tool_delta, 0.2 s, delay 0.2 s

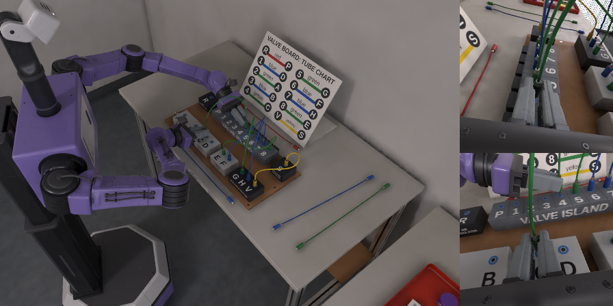R -120 1139 1093, 74 38 56, 61 0 -79, 11. L 38 1139 1148, 56 38 -73, -80 1 -61, 11. Base. Camera 2045, -1 76 65, 100 2 0

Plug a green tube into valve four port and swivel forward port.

R497500501499498501489 L496499503500500500489 B500500500
